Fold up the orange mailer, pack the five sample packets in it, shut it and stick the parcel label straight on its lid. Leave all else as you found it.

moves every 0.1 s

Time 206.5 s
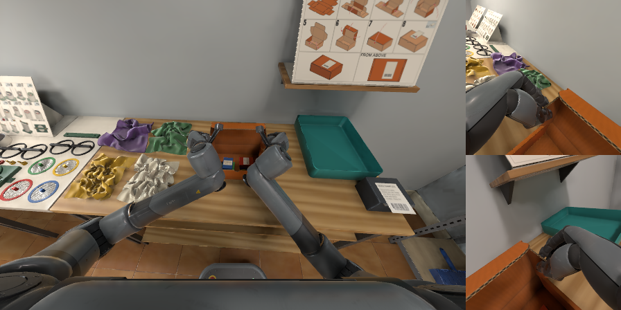C550 R531607356466562571590498544000t518543623i525560625m506557622r486564620e569621247 L477606357536561571589501454000t519463624i524447626m506450623r487448620e410607267 E500550

R488515489505502500500 L512520488504497501500t499482493i499515494m500501500
R492518489507500500500 L509523489506500501500
R495521489508499500500 L505525489507502500500e492502487
R496522490508498500500 L504526491507502500500
R496522492508498500500 L503525492508502501500
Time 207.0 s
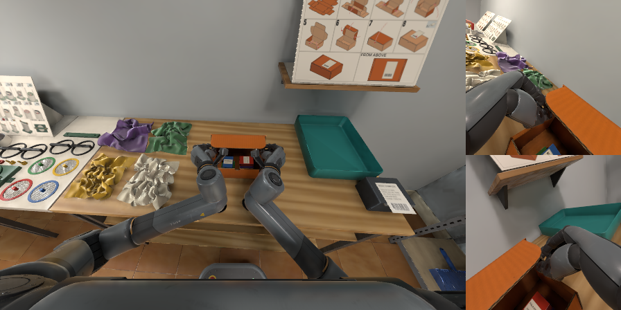C550 R530615349469550581591491540000t518543623i525561625m506558623r486564620e572622234 L478614350533549581590508458000t518463623i524445626m506449624r487449620e409609261 E500550

R497522492509498500500e514496483 L502525492508502501500
R497521493508498500500t500512495e514495487 L502523492507502500500t499483493m500500499r500501500e497504485
R497514497504498500500 L502516496504502500500e500504489
R497506500
L503505501
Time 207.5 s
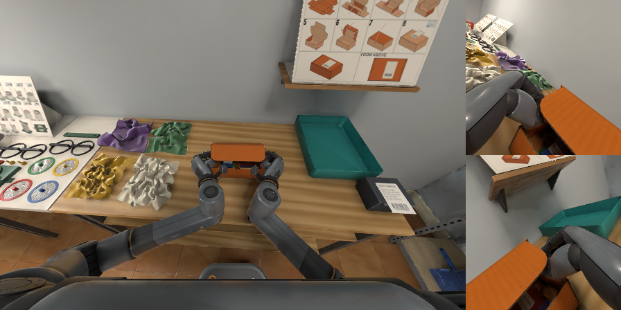C550 R530621347468541586591487540000t517543623i525561625m506558623r486564620e576621228 L478620347534540585590513458000t517463623i524445626m506449623r487450620e407611255 E500550

R497502502499498500500
Li499518493m500500501r500501500
Rt501509497i499491497
Rt500503499i500497499
Rt500499500i500501500m500501500r500501500
Rt500499500i500501500m500502500r500502500
Rt500498500i500501500m500503500r500503500
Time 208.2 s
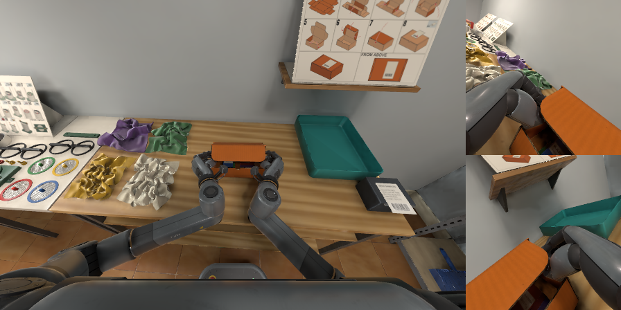C550 R530621347468541585591487540004t517541623i525564625m506559623r486565620e576620228 L478620347534540585590512458000t517463623i524446626m506448624r487451620e407611255 E500550

Rt500497500i500501500m500503500r500503500
Rt500491500i500504499m500507500r499506500
Rt500485500i501509499m500512501r499511501
R499501501t500486501i501509499m500509502r499508501
Ri501507499m500504501r500504501
